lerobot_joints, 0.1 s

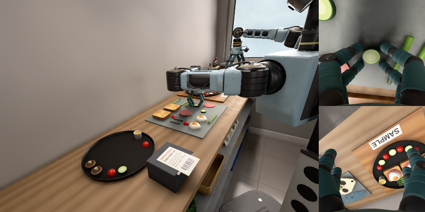R joints 117 31 -106 66 -69 99 123, 564 -217 219, 0 0 -100, 0 100 0, 112, tips 19 -66 131, 19 66 131, -19 66 131, -19 -66 131. L joints 86 39 -91 94 -93 86 96, 502 153 23, 0 0 -100, 75 66 0, 26, tips 19 21 131, 19 -21 131, -19 -22 131, -19 21 131. Torso joints 651. Base. Camera -271 673 418, 87 -30 -39, -35 -93 -8
{"right_j1.pos": 117.1, "right_j2.pos": 31.4, "right_j3.pos": -105.8, "right_j4.pos": 65.6, "right_j5.pos": -68.7, "right_j6.pos": 98.5, "right_j7.pos": 122.7, "right_grip.pos": 100, "right_thumb_x.pos": 18.6, "right_thumb_y.pos": -65.9, "right_thumb_z.pos": 131.2, "right_index_x.pos": 18.6, "right_index_y.pos": 65.7, "right_index_z.pos": 131.2, "right_middle_x.pos": -18.6, "right_middle_y.pos": 65.7, "right_middle_z.pos": 131.2, "right_ring_x.pos": -18.6, "right_ring_y.pos": -65.7, "right_ring_z.pos": 131.2, "left_j1.pos": 86.4, "left_j2.pos": 38.9, "left_j3.pos": -91.3, "left_j4.pos": 93.6, "left_j5.pos": -93.0, "left_j6.pos": 86.3, "left_j7.pos": 96.5, "left_grip.pos": 23, "left_thumb_x.pos": 19.1, "left_thumb_y.pos": 21.0, "left_thumb_z.pos": 130.9, "left_index_x.pos": 18.6, "left_index_y.pos": -21.4, "left_index_z.pos": 131.0, "left_middle_x.pos": -18.6, "left_middle_y.pos": -21.7, "left_middle_z.pos": 131.0, "left_ring_x.pos": -18.6, "left_ring_y.pos": 20.9, "left_ring_z.pos": 131.1, "t1.pos": 651.0, "forward.pos": 0.0, "left.pos": 0.0, "turn_left.pos": 0.0}

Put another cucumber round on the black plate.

{"right_j1.pos": 117.1, "right_j2.pos": 31.3, "right_j3.pos": -105.8, "right_j4.pos": 65.6, "right_j5.pos": -68.7, "right_j6.pos": 98.5, "right_j7.pos": 122.7, "right_grip.pos": 100, "right_thumb_x.pos": 18.6, "right_thumb_y.pos": -65.8, "right_thumb_z.pos": 131.2, "right_index_x.pos": 18.6, "right_index_y.pos": 65.7, "right_index_z.pos": 131.2, "right_middle_x.pos": -18.6, "right_middle_y.pos": 65.7, "right_middle_z.pos": 131.2, "right_ring_x.pos": -18.6, "right_ring_y.pos": -65.7, "right_ring_z.pos": 131.2, "left_j1.pos": 86.4, "left_j2.pos": 38.9, "left_j3.pos": -91.3, "left_j4.pos": 93.5, "left_j5.pos": -93.0, "left_j6.pos": 86.3, "left_j7.pos": 96.4, "left_grip.pos": 16, "left_thumb_x.pos": 19.1, "left_thumb_y.pos": 17.0, "left_thumb_z.pos": 130.9, "left_index_x.pos": 18.6, "left_index_y.pos": -16.3, "left_index_z.pos": 131.0, "left_middle_x.pos": -18.6, "left_middle_y.pos": -16.7, "left_middle_z.pos": 131.0, "left_ring_x.pos": -18.6, "left_ring_y.pos": 15.9, "left_ring_z.pos": 131.1, "t1.pos": 650.9, "forward.pos": -0.1, "left.pos": -0.1, "turn_left.pos": 0.0}
